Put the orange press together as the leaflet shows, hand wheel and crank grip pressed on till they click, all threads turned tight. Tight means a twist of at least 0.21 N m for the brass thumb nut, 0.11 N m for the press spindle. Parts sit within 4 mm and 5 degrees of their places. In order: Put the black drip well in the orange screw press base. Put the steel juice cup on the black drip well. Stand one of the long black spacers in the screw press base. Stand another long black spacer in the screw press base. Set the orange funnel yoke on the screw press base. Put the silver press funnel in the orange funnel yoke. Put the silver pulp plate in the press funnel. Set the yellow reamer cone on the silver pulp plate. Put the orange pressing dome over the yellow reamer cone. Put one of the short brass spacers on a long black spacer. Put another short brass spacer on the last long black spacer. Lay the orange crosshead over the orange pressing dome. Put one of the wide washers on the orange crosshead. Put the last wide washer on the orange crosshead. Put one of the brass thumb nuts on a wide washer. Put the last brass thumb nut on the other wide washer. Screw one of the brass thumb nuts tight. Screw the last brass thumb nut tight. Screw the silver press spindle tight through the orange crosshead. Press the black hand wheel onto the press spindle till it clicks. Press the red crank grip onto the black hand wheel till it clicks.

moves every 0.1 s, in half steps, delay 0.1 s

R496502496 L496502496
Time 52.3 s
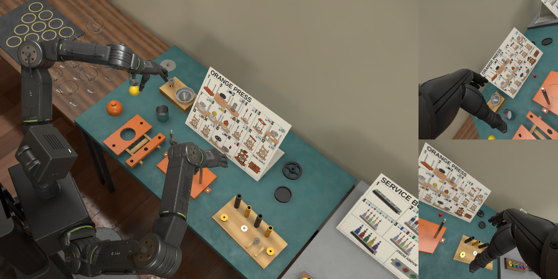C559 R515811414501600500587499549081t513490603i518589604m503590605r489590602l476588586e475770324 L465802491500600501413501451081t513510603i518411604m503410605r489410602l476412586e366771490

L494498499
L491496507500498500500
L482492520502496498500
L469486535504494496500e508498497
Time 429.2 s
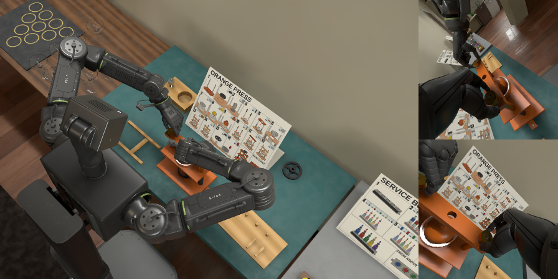C559 R511845441500600500568500573012t510522604i513556605m506538552r492536547l482535543e544774372 L482844468500600500428500569023t513485604i512436605m505463562r491466555l482467550e393778497

Rt500499500i500501500
Rt501499500i500502500e497496508
Rt501498500i500502500
Rt502494500i500505500m500500502r500499501l500500501
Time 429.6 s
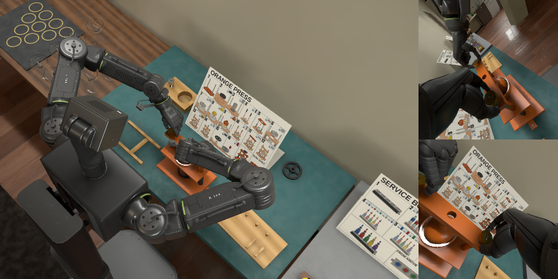C559 R511845441500600500568500573016t509520604i513558605m506538552r492536547l482535543e544772372 L482844468500600500428500569023t513485604i512436605m505463562r491466555l482467550e393778497

Rt503492500i500508500m500499505r500500503l500499503
Rt502496500i499505500r500499503l500499502
Ri499501500m499500505r500498504l501499504
Rt501502500m499500505r500498503
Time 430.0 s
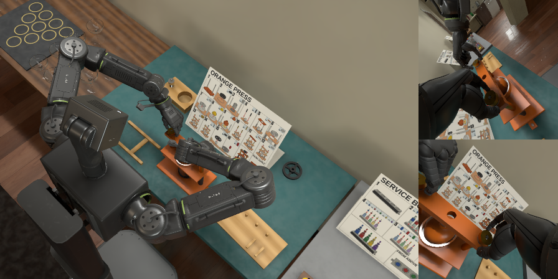C559 R511845441500600500568500573025t512513604i513565605m506537556r492536550l482534545e544771373 L482844468500600500428500569023t513485604i512436605m506463562r491466555l482467550e393778497

Ri500498500r500499503l500499503
Ri500499500m500500503l500499502
Rr500500502l500500502
Rm500500501r500500502
hold
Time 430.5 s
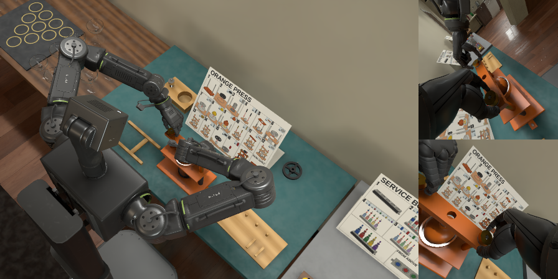C559 R511845441500600500568500573023t512515604i513564605m505537562r492534554l482533550e544771373 L482844468500600500428500569023t513485604i512436605m506463562r491466555l482467550e393778497

hold
R496484496e494484504 L498482496
R500464498e492458499 L496462500
R522446502502496498500e494450480 L490438519502490500500
R549434506506492496500 L478428546500478502500
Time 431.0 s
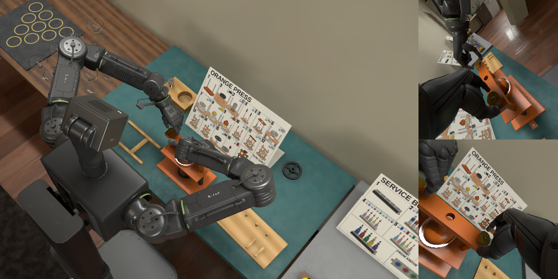C559 R511842441500600500568500573023t512515604i513564605m505537562r492534555l482533550e543769373 L482841469500600500428500569023t513485604i512436605m506463562r491466555l482467550e393777497

R579432513507486493500 L467438579500468502500
R604434515509482491500 L459460606500462502500
R618432516511478491500 L456500620500462502500e470518499
R623430509515476489500 L455536626500462500500e480528500
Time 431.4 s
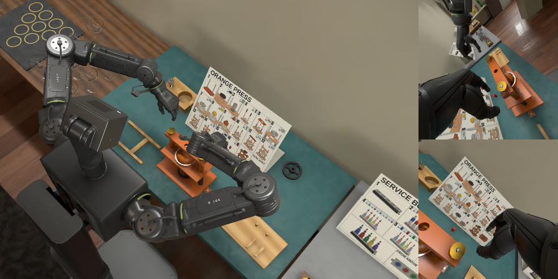C559 R523831444503600503563495578023t512515604i513564605m505537562r492534555l482533550e544762363 L477832481500600500418500557023t513485604i512436605m505463562r491466555l482467550e384775496

R622424500517474488500 L451566625502460500500e488536501
R621422486521470488500 L446582619502458502500e492538501
R619424466523466488500 L443586611502456502500e498542502
R618432446525464488500 L440586601502456502500
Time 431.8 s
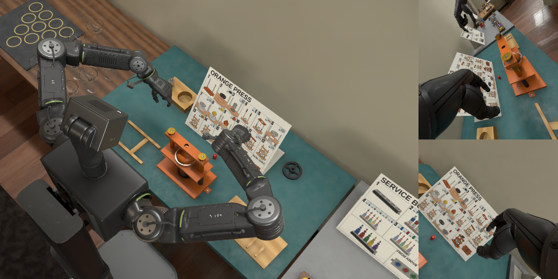C559 R542820445507599513550485585023t512515604i513564605m505537562r492534555l482533550e545762346 L471841500500600499408500538023t513485604i512436605m505463562r491466555l482467550e376778495

R616448426525462488500 L447574583502462502500
R613464410527460490500 L455560564502468502500
R604476401527460492500 L471540539
R596482397529462491500 L482522520
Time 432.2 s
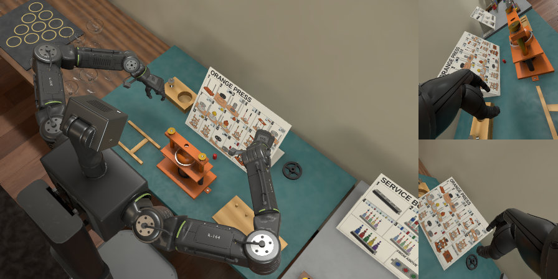C559 R560812435508596527531472591023t512515604i513564605m505537562r492534555l482533550e543768325 L463852513499600499402499520023t513485604i512436605m506463562r491466555l482467550e371783494

R578488407525470492500
R558492425521476492500 L494504499502498500500
R534494451514484495500
hold
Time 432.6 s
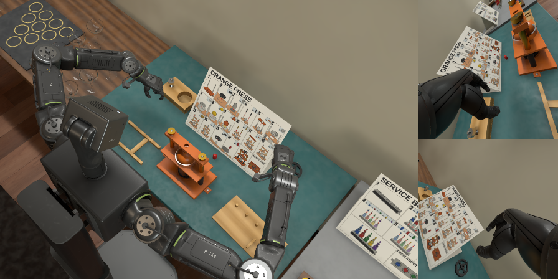C559 R572810422506591540515459590023t512515604i513564605m505537562r492534555l482533550e538778311 L462854515499600500401499517023t513485604i512436605m506463562r491466555l482467550e370784493

L496500498
hold
hold
hold
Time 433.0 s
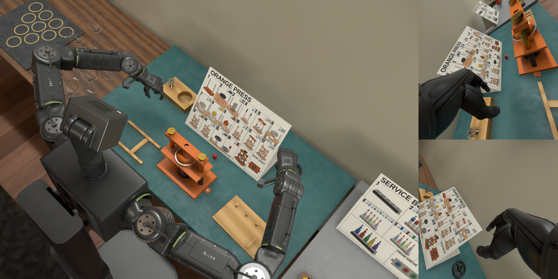C559 R574810421506591542512457590023t512515604i513564605m505537562r492534555l482533550e537780309 L462854515499600500401500517023t513485604i512436605m506463562r491466555l482467550e370784493

hold
hold
R494498497
R494498499 L496500496
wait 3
B500501499
B499506490
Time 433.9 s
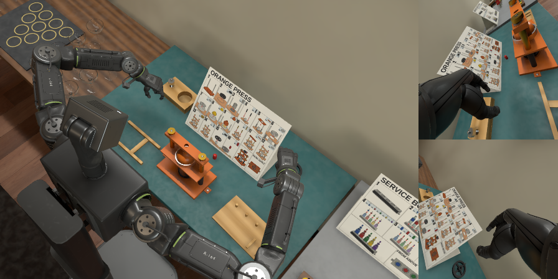C559 R574810421506591542512458590023t512515604i513564605m505537562r492534555l482533550e537779309 L462854515499600500401500517023t513485604i512436605m505463562r491466555l482467550e370784493

B498515473
B497525455
B496532442
B496534437
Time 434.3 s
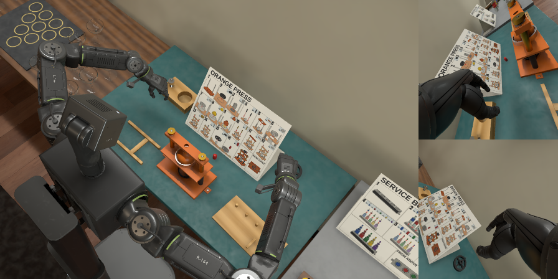C559 R573810413508591542518457589023t512515604i513564605m505537562r492534555l482533550e528779304 L468853514499600500403499523023t513485604i512436605m506463562r491466555l482467550e374784500

B496532440
B497526451
B498517468
hold
